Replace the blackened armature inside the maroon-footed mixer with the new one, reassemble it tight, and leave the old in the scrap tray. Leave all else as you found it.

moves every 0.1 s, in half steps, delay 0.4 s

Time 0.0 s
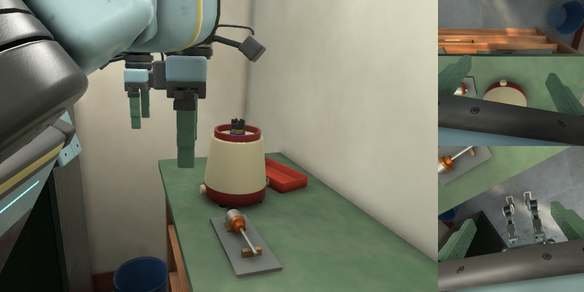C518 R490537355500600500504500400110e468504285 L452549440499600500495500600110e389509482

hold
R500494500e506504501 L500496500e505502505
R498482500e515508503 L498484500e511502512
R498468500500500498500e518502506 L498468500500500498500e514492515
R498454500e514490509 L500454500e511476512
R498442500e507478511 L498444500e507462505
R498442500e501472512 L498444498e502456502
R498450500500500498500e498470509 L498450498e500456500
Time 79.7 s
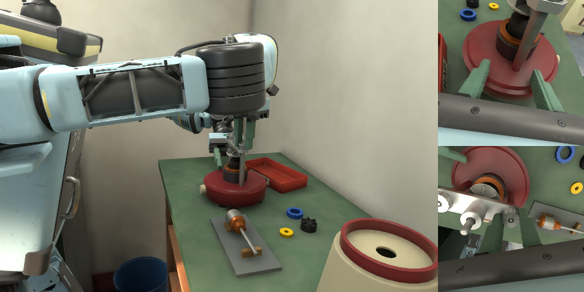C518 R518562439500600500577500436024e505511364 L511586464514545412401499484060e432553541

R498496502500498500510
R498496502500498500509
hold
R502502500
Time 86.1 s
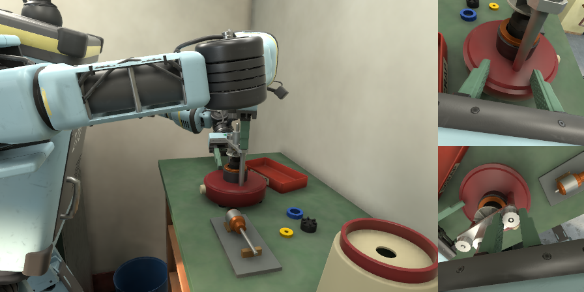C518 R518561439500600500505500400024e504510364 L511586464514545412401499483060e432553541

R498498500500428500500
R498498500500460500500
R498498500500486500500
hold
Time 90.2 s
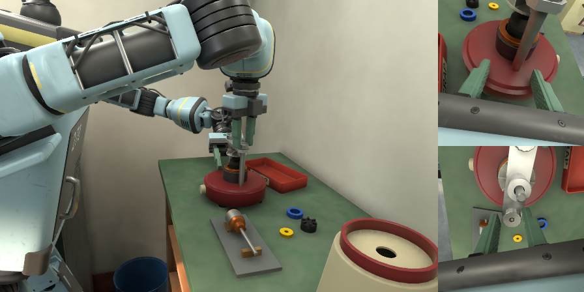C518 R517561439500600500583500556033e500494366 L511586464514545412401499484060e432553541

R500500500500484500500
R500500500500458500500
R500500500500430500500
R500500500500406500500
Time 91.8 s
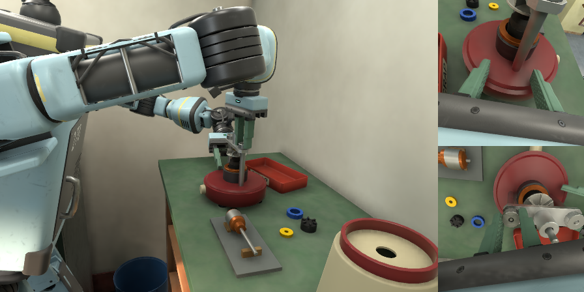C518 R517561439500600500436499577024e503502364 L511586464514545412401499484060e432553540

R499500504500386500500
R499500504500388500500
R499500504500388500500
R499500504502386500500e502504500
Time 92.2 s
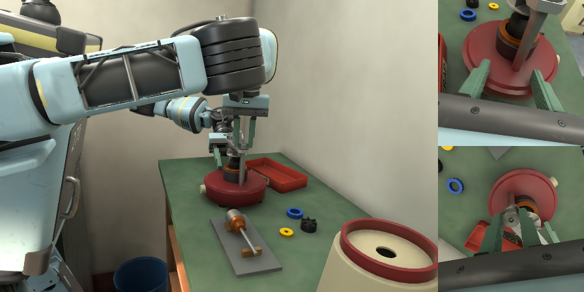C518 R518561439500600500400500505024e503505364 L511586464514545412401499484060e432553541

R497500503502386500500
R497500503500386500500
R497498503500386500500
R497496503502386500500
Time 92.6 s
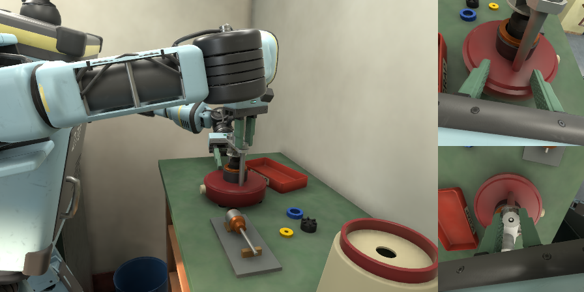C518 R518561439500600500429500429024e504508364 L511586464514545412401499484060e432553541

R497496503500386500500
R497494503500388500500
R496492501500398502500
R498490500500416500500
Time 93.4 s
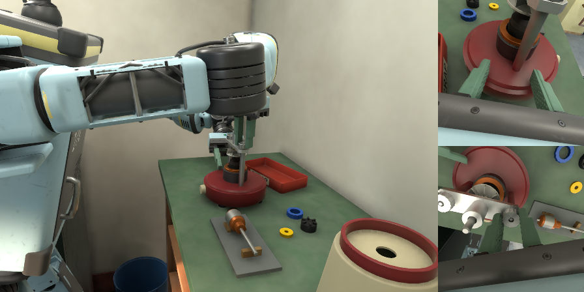C518 R518561439500600500576500435024e505512364 L511586464514545412401499484060e432553541

R498490500500500500510
R498490500500500500509
hold
hold
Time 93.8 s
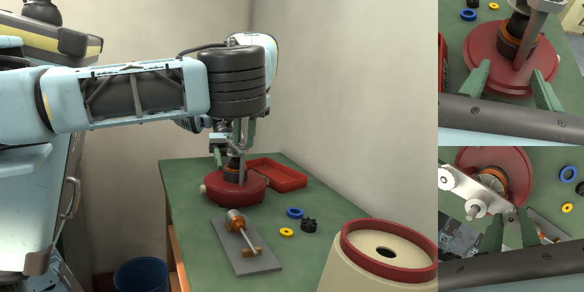C518 R518561439500600500590500456024e505512364 L511586464514545412401499484060e432553541

R502504502500506502500e500496500
R502504502500526500500e498492500
R502502500500550500500
R500502500500574500500
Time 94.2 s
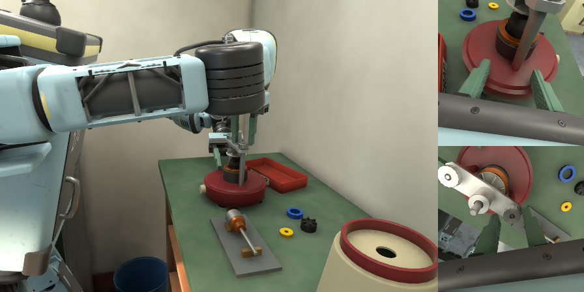C518 R517559439501600500590500457033e505511364 L511586464514545412401499484060e432553541

R502504500500592502500
R502502502500600500500
R502502502500604500500
R500502502500604500500
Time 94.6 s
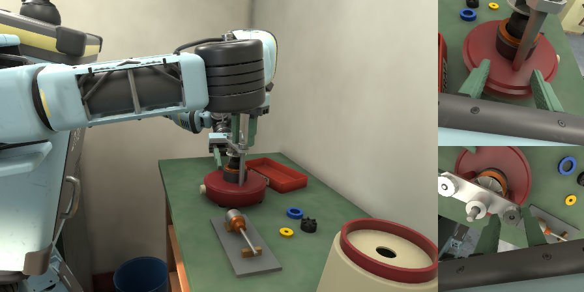C518 R517560440500600500580500441033e504510364 L511586464514545412401499484060e432553540

R502502502500604500500e498488500
R502502502500602500500
R502502500500598502500
R502502500500586502500
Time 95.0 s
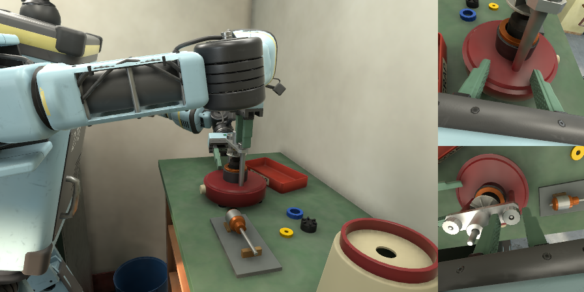C518 R517560440500600500522500402033e504510364 L511586464514545412401499484060e432553540

R502502502500566500467
R500502502500536500500
R500500502500512500500
hold
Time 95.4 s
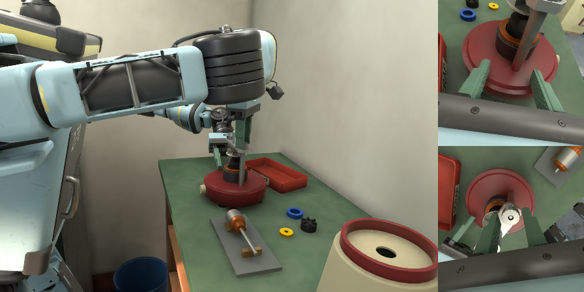C518 R517561440500600500449500414033e504508364 L511586464514545412401499484060e432553540

R500500500500496500500
R500500500500476500500
R500500500500450500500
R500500500500424500500
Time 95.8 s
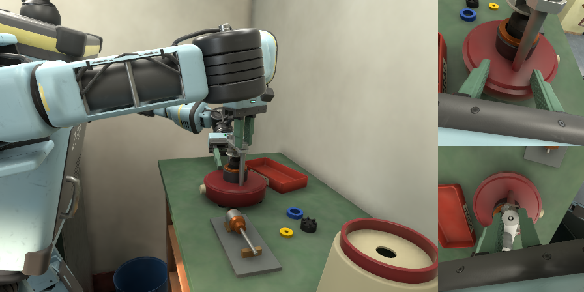C518 R517561440500600500425500434023e504508364 L511586464514545412401499484060e432553541

R502500500500406500500e502502500
R502500502500398500500
R502498502500398500500
R502498502500398500500
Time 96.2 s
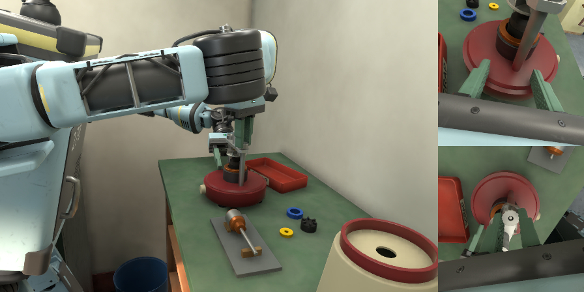C518 R517561440500600500438500421022e504508364 L511586464514545412401499484060e432553541

R502498502500396500500
R500498502500396500500
R500496502500400500500
R502496502500416500500
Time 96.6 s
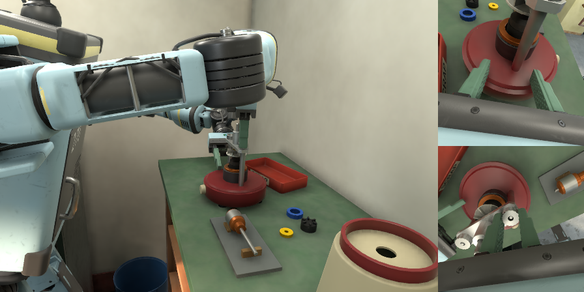C518 R517560439500600500505500400022e504509364 L511586464514545412401499484060e432553541

R501498504500436500500
R501500504500464500500
hold
hold
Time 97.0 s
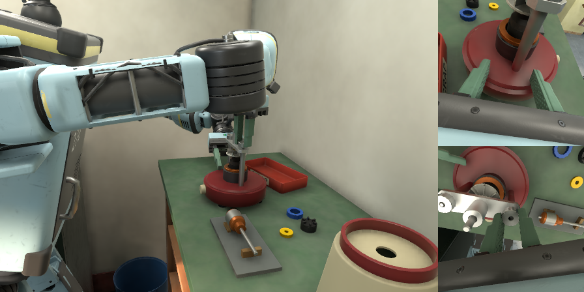C518 R517560439500600500572500431022e505511364 L511586464514545412401499484060e432553541

R501486504
R501470504502504500500e496478501
R498450502502524500500e494466499
R493446497500550500500e491460498
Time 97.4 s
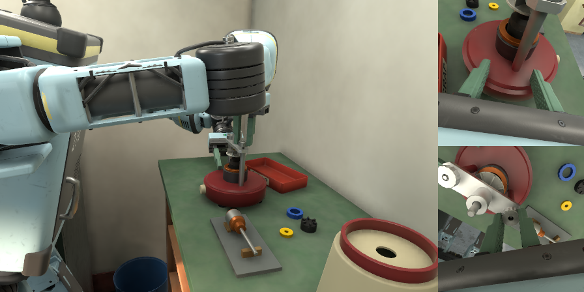C518 R517559439500600500590500456022e505512364 L511586464514545412401499484060e432553541

R476482485500572502500e496470482
R457524475500586502500e502488465
R446550467500592502500
R443554466500594502500
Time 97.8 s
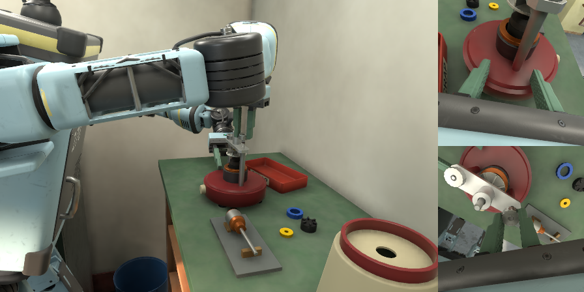C518 R517553440501600500587500450022e504507364 L511586464514545412401499483060e432553541

R441556466500594502500
R441560466498594502500
R444560469498596502500e501508477
R448564471500598502500
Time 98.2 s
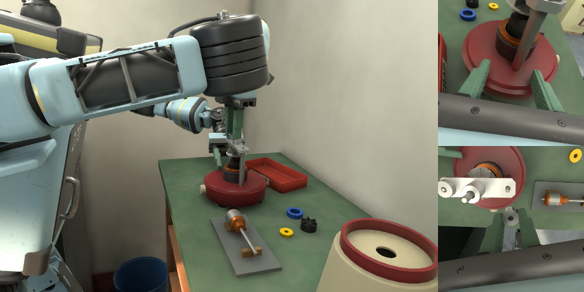C518 R509555435500600501544500410022e504504358 L511586464514545412401499484060e432553541

R460570478500598500500
R474580485500600500500
R486584493500596500500
R496588499500592502500e504542509
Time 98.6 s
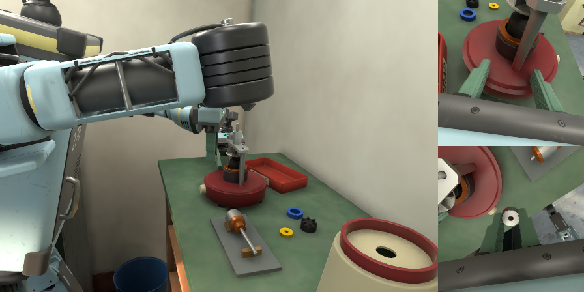C518 R496568428500600500476500403022e505507352 L511586464514545412401499483060e432553541

R500582500500568502500e505540511
R502570502500536500500e502536510
R502552502
R502528502
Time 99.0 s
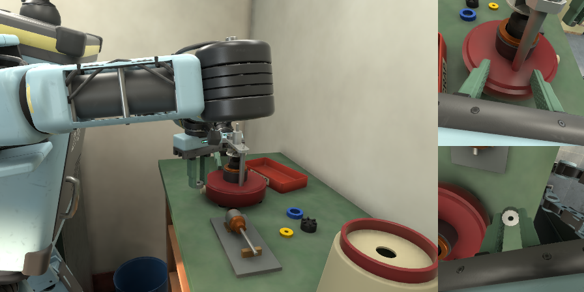C518 R490584424500600500418500443022e506513351 L511586464514545412401499484060e432553541

R502516500500502500500
hold
R502506500500500500500
hold
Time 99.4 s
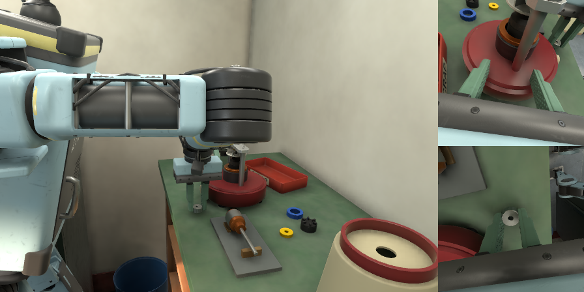C518 R490599424500600500404500473022e506521353 L511586464514545412401499483060e432553541

hold
R502504500
R502502500500500500512
R502500500
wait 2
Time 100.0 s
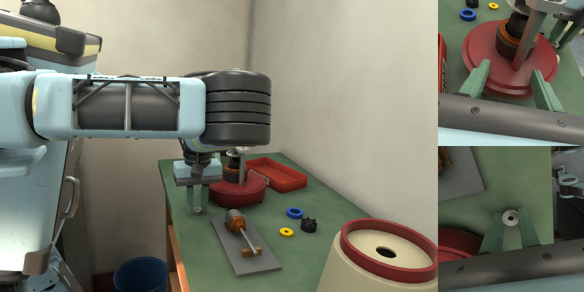C518 R490600424500600500404500473022e506522353 L511586464514545412401499484060e432553540

hold
R500482502500502500500
R500460502500506500500
R502436502500530500500
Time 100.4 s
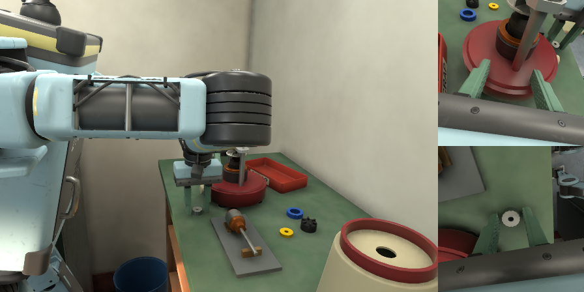C518 R490600424500600500404500473034e506522353 L511586464514545412401499484060e432553541

R502420500500564500500
R502412500500586500500e494446491
R502410500500594502500e492442492
R505414505498596502500e491444498
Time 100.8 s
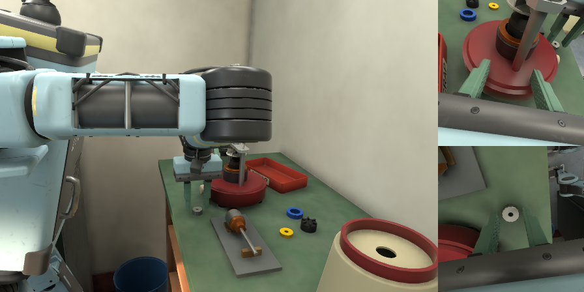C518 R490596424500600500403500475034e506519352 L511586464514545412401499484060e432553541

R507422515498598502500e489448507
R514432526500598500500
R520438534500596500500
R526450545498596500500
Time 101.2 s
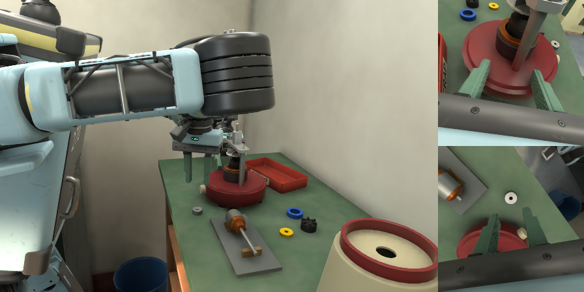C518 R490578424500600501405500531034e505508350 L511586464514545412401499484060e432553541

R533458556500598500500
R538468567500598500500
R541472573500598500500e481472570
R544476576500596500500
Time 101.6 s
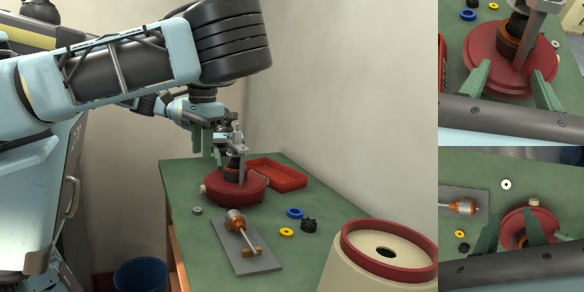C518 R492562428500600500449500586034e503498353 L511586464514545412401499484060e432553540

R544476578500596500500
R544478576500598500500
R541482575502596500500
R531504555502588498500
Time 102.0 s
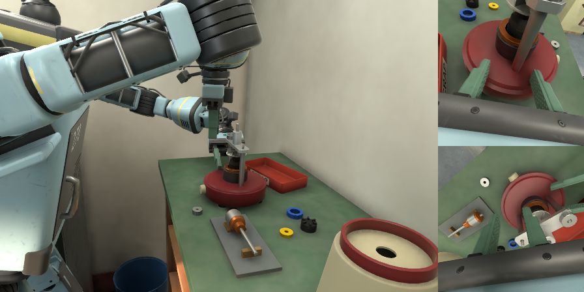C518 R500554442500600500519500598034e499492366 L511586464514545412401499484060e432553541

R516530527500574498500
R508532508500548500500
R504516501502520500500
hold
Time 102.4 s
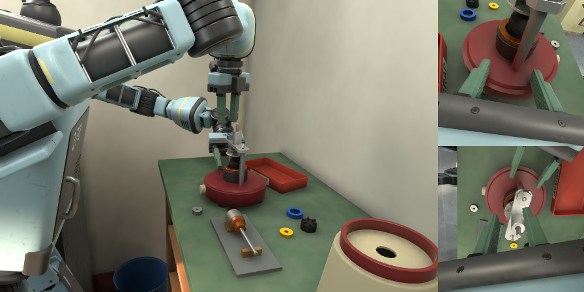C518 R508549458499600500579500561034e494491383 L511586464514545412401499484060e432553541

R502500500500500500500
hold
R502502502
R502514502500506500500
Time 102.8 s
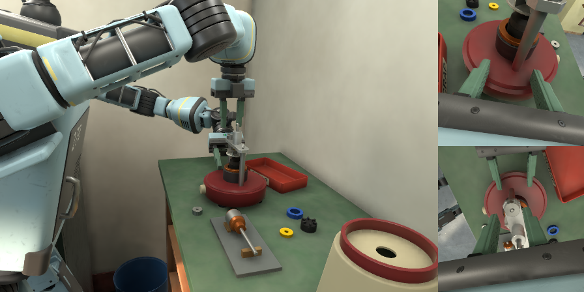C518 R510554462500600500596500528034e492493387 L511586464514545412401499484060e432553541

R502530502500514500500
R502538502500512502500
R502536502
R502524500
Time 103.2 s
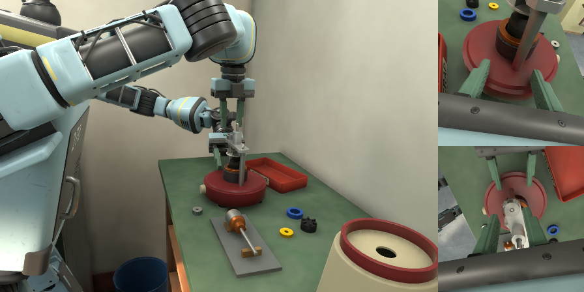C518 R510554462500600500596500528034e492493387 L511586464514545412401499484060e432553541

R502510500
hold
R502502502498500500466
hold
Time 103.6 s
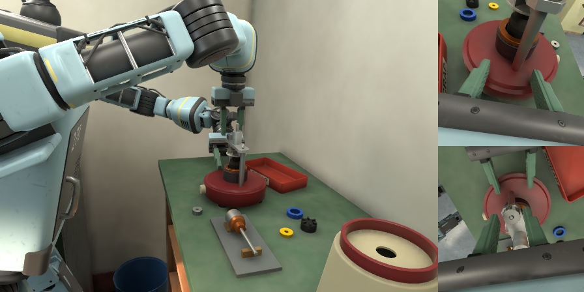C518 R511560462499600500598501521034e493496388 L511586464514545412401499484060e432553541

R500502502500500500500
hold
R502500500
hold
